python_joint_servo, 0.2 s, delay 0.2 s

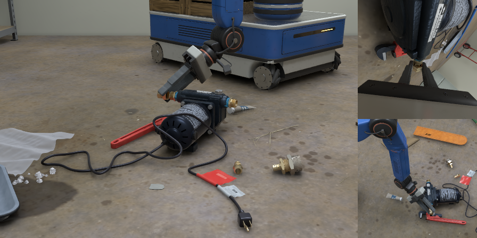R joints 68 69 113 -141 55 63, 425 -816 109, -24 -77 -60, 30 -64 71, 30. Camera 1507 -1666 511, -72 61 -33, 65 76 -1
arm.servo_j([1.181, 1.202, 1.971, -2.464, 0.960, 1.105])
arm.gripper.move(0.030)

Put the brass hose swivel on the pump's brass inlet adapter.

arm.servo_j([1.169, 1.203, 1.972, -2.453, 0.962, 1.107])
arm.gripper.move(0.000)
